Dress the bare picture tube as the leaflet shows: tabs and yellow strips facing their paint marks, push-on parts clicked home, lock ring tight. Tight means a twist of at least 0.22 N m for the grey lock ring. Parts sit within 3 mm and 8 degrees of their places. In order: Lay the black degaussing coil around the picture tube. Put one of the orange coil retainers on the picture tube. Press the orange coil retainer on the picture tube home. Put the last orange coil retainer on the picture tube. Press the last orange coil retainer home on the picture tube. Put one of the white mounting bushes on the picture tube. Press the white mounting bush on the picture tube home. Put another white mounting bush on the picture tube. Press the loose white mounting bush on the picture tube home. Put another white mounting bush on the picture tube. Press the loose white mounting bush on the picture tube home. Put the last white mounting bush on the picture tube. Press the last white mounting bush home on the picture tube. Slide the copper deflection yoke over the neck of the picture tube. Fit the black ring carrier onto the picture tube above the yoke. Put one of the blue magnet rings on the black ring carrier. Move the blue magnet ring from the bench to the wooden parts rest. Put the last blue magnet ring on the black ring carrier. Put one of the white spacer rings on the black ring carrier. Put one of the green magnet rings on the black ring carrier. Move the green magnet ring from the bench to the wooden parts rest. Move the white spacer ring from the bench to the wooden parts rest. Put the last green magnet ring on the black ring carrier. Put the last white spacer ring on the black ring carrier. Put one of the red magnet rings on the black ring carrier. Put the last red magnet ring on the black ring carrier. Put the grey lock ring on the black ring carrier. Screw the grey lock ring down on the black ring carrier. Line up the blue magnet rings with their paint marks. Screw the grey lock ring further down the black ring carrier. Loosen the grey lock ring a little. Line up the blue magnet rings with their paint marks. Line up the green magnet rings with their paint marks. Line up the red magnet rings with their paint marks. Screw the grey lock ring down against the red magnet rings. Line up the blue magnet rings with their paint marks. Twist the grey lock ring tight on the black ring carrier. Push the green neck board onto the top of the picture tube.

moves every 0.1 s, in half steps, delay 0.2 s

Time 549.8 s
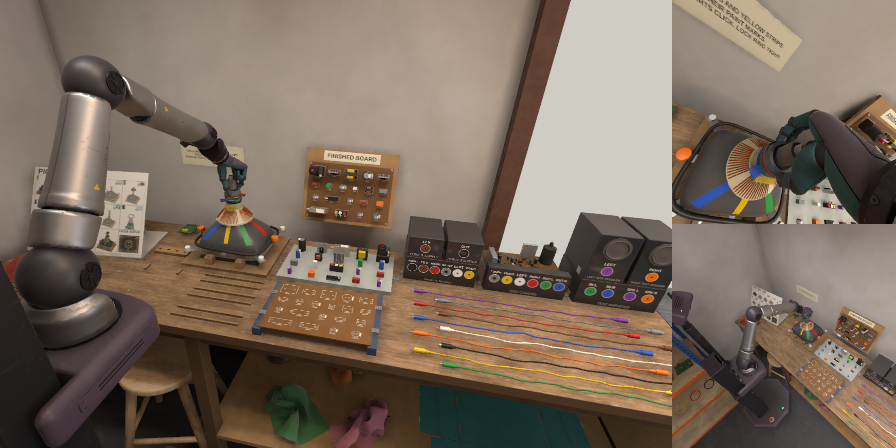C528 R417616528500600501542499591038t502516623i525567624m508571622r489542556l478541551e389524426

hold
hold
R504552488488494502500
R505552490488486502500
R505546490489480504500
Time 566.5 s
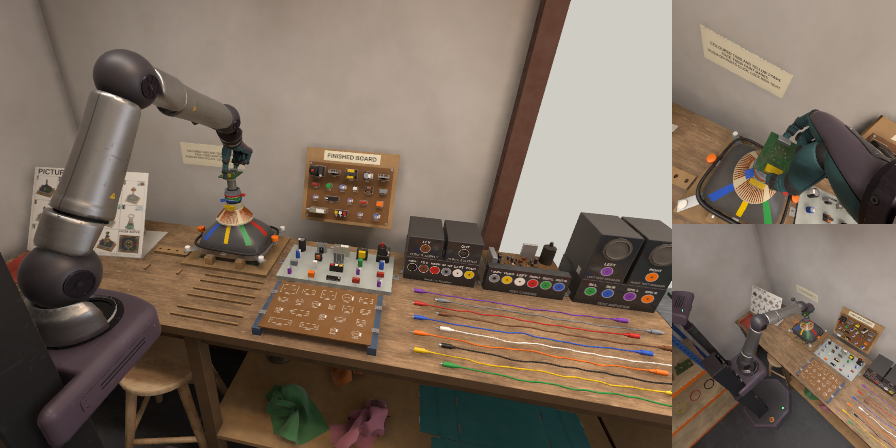C528 R418600526478597508519497598041t516507624i515582625m506545563r490543556l478542551e410520414

R499474496t499494500i500512500m500498507r500497504l500499503
R500454496t499497500i500506500m500499509r500499505l501498506
R499440492t499501500i499500500m500500506r500499503l501500503
R495438470502500495500t499502500m500501504l500500503
R488444442505502490500t500501500i500499500m500501502r500500502l500500502
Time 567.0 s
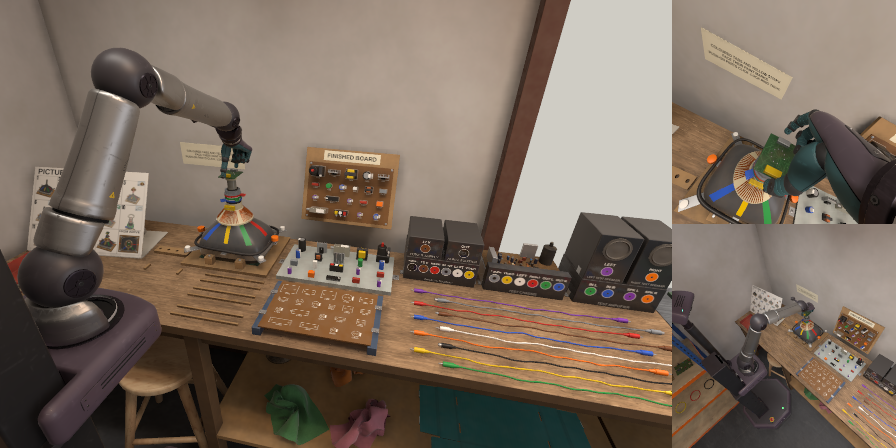C528 R418597526478597507519497598053t516500624i516594625m506543571r490541561l478540555e409519412

R480454409508502482500m500500502r500500502
R476464387510504477500r500500502
R473476373511504472500r500500502l500500501
R472484372510504470500r500500502
R475490381509502473500r500500502
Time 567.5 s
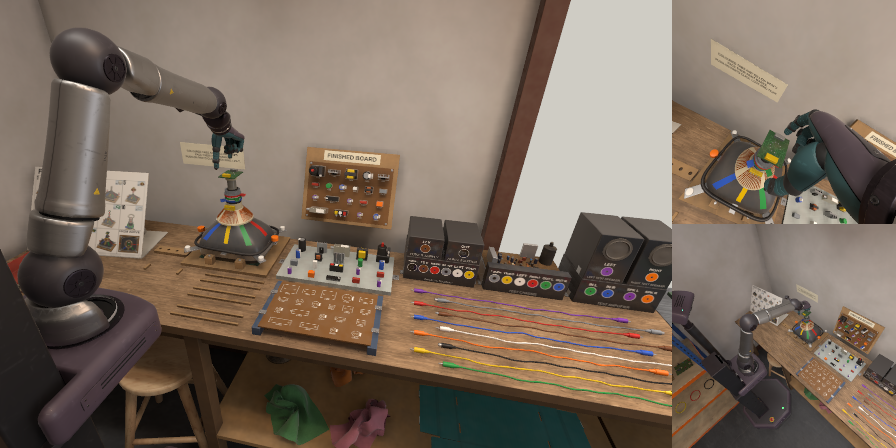C528 R415587513487598512520491598051t515501624i515592625m506543574r490540564l478540558e398510394

R477494397507502478500l501499501
R488498430
hold
hold
hold
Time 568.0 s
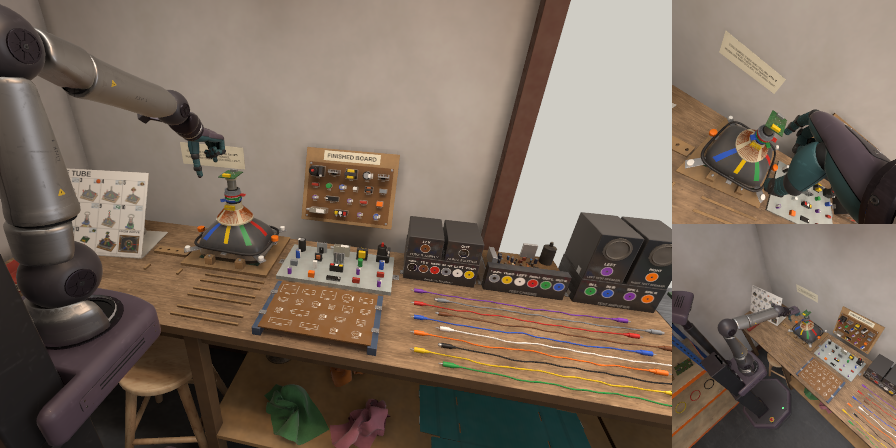C528 R410585493503598517520482596051t515501624i515592625m506543574r490540566l479539559e388506376

hold
hold
R487508516502502499500t500508500i500493500
R472518534502506499500t500514500i500487500
R455532560504510499500i500487500
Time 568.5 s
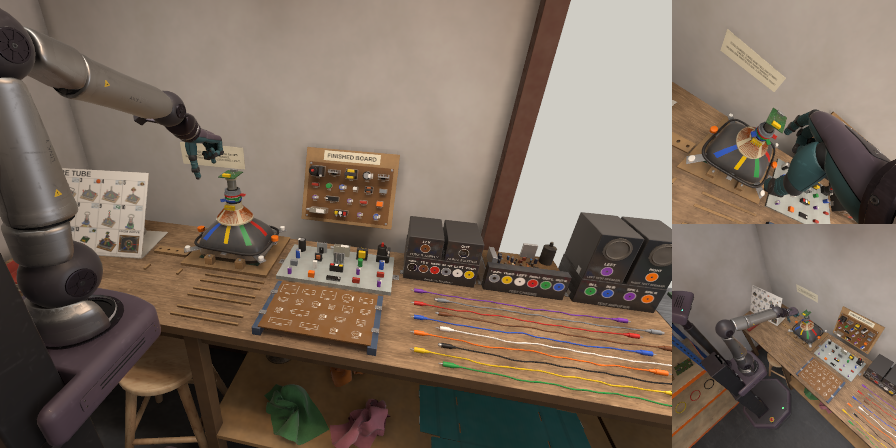C528 R410585492503598517520483596049t515503624i515591625m506543574r490540566l479539560e388506376

R443542580506514498500t500512500i500488500
R435554598506518500500t500510500i500494500
R431564610508520499500t500506499i500493499m500500499r500500499l500500499
R432574618508522499500t499500500i500496500m500501500r500500501l500500501
R439582624509522496500t500499500i500499500l500500501
